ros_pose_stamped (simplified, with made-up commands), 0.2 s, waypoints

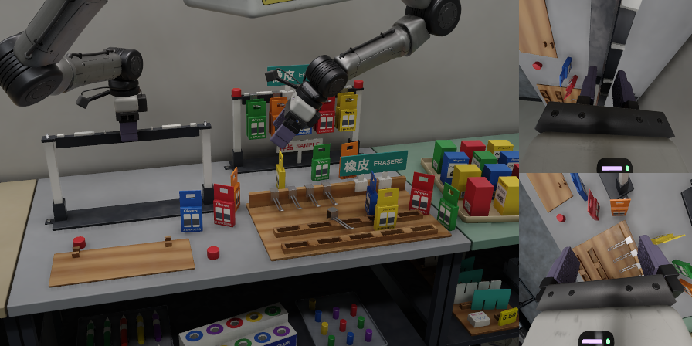R 131 -163 1087, 45 38 -81, 64 -77 0, 94. L 417 72 1072, 0 0 -100, 85 -53 0, 28. Base. Camera -715 779 1583, 63 -65 -43, -72 -70 0
right_pose: {position: {x: 0.1308, y: -0.1630, z: 1.0874}, orientation: {x: -0.895, y: -0.322, z: -0.291, w: 0.107}}
right_gripper: {position: 0.0940}
left_pose: {position: {x: 0.4168, y: 0.0724, z: 1.0718}, orientation: {x: -0.875, y: -0.484, z: -0.001, w: 0.000}}
left_gripper: {position: 0.0278}
base: {forward: 0.0000, left: 0.0000, turn_left: 0.000}

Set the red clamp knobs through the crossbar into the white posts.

right_pose: {position: {x: 0.1308, y: -0.1628, z: 1.0874}, orientation: {x: -0.895, y: -0.322, z: -0.291, w: 0.107}}
left_pose: {position: {x: 0.4168, y: 0.0738, z: 1.0878}, orientation: {x: -0.875, y: -0.484, z: -0.002, w: 0.000}}
base: {forward: -0.0001, left: 0.0000, turn_left: 0.000}
